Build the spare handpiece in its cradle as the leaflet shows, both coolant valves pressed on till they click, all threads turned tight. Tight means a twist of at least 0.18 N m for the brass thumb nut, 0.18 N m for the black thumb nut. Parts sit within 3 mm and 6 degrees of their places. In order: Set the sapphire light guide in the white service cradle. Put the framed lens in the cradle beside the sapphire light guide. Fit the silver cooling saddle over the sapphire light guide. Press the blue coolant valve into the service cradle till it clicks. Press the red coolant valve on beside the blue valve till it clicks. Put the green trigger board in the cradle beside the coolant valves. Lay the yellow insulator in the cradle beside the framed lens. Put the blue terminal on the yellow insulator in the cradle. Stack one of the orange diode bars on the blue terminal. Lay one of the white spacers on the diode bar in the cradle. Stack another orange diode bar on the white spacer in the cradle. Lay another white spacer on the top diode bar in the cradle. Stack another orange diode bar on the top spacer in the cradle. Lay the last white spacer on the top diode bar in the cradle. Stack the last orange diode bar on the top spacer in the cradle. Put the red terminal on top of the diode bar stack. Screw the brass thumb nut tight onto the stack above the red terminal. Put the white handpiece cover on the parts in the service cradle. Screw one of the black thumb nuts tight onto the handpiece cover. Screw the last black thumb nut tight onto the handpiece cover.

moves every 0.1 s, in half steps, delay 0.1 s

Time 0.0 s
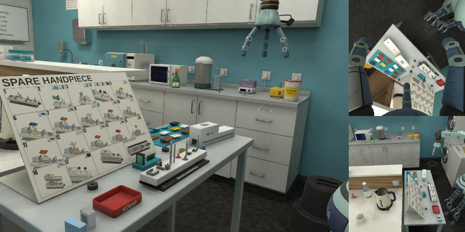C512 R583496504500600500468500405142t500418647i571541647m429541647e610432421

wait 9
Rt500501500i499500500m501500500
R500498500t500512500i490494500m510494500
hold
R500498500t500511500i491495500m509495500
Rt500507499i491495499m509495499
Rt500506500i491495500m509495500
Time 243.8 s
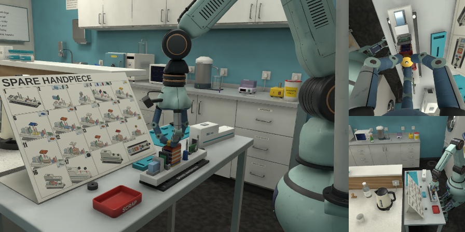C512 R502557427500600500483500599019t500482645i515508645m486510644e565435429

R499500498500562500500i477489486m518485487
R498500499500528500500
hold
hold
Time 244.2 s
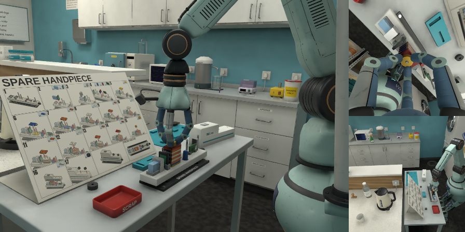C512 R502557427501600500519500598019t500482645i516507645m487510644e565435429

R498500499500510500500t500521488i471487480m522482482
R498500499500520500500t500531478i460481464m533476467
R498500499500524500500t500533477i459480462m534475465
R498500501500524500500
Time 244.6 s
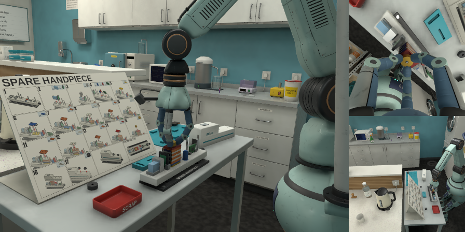C512 R502557426501600500529500596017t500483644i516508645m486507643e565435429

R498498501500524500500i459479461m535480466
R498498501500524500500m537483467
R499500502500524500500i461477461m538487469
R499500502500524500500
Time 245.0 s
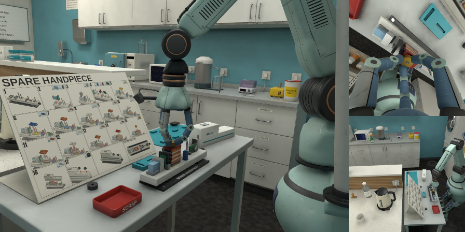C512 R502557426501600500543500590017t500484644i513510644m484501642e565435428

R499500502502524501500i462476461m539489469
R499500502502526501500
R499500502499524502500
R499500502499524502500i461476461m539489469
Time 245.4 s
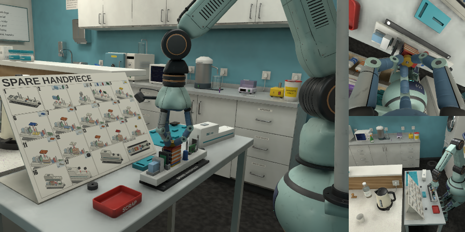C512 R502557426501600500560499580016t500484644i515510644m485502642e565435428

R499500504500526500500
R499500504500526500500i461476461m539490469
R499500504500524500500
R499500504500524500500
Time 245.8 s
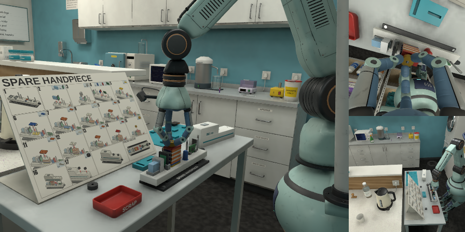C512 R502557426501600500574500568016t500484644i517507645m486504642e565435428

R498500506499524502500
R496500505499522502500i458480460m536487471
R496500505500514500500
Rt501530479i456481459m534486473
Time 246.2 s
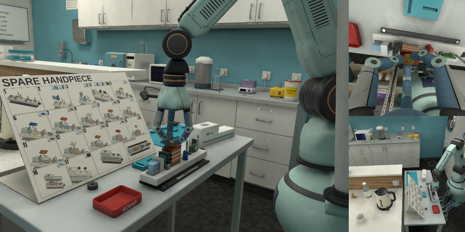C512 R502557426501600500583500555016t500485644i519506645m489507642e565435428

R498502508501502502500
hold
Rt501529479i455482458m533485473
R499502502500500500500i457480460m533479467
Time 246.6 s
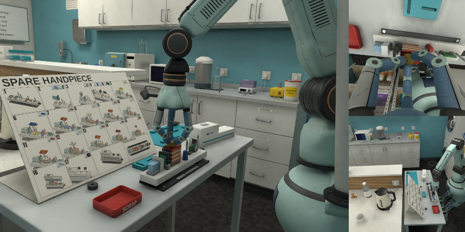C512 R502556426500600500584500554012t500489642i518504644m489508643e565435428

Rt500526481i459482463
hold
hold
R500500500
hold
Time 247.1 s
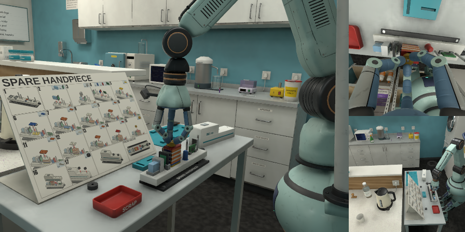C512 R502556426500600500584500554012t500488642i518504644m489507643e566435428

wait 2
Ri459481463
Rt500522484i463483469m530482472
Rt500508496i479492488m514491490
Rt500491503i500504500m494503501
Rt500485505i507508503m487507504
Rt500482505i509509503m485508504
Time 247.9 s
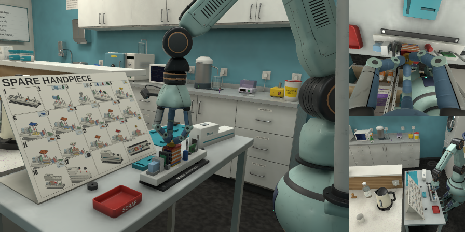C512 R502556426500600500584500554012t500488642i518503644m489507643e566435428

Rt500484504i509510503m489506503
Rt500495501i503506501m496502501
Rt500501500i499503500
Ri498500500m501500500
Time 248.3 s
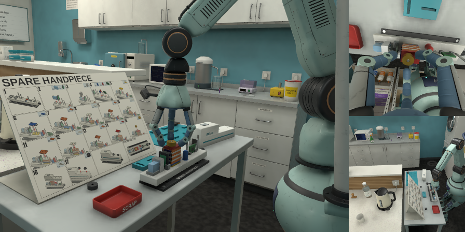C512 R502556426500600500584500554042t500469647i526514647m476514646e566435428

Rt500503499
hold
hold
R499504502500470500500
R498506506500440500500
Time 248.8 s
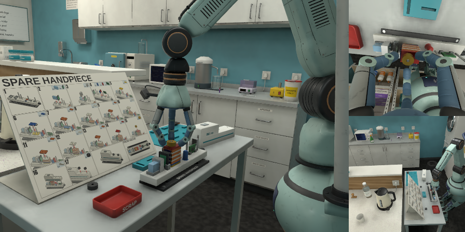C512 R502556426500600500584500554038t500473646i524514647m476514647e566435428

R499504504500420500500
R499502502500406500500
R500500500500400500500
R500500500500402500500
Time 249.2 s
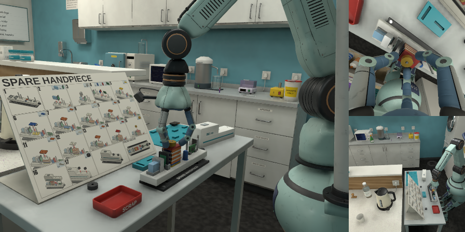C512 R502557426500600500542500591038t500473646i524514647m476514647e565435429

R500500500502412501500
R500502500502430501500t500505500i495497500m505497500
R500500500500460500500t500501500i497498499m503498499
R500500500t500508497i488493495m511493495
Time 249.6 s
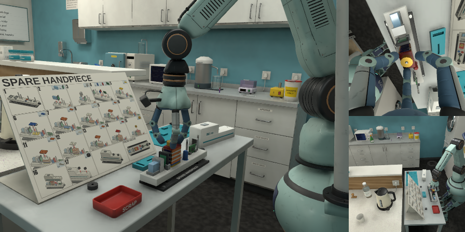C512 R502557426500600500484500599038t500473646i524514647m477514646e565435428

R500500500500498500500t500504500i496497500m504498500
Rt500503501i498499501m502499501
Rt500501502i504502502m495503502
Rt500503501m496502501
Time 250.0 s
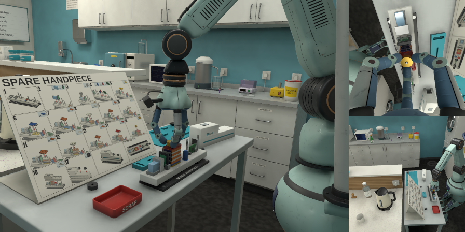C512 R502557427500600500472500596024t500480646i517510646m483510646e565435428

Rt500507497i490495496m509495496
Rt500514493i479488489m521488490
Rt500519489i473484483m528484483
R500500500500504500500m523486485
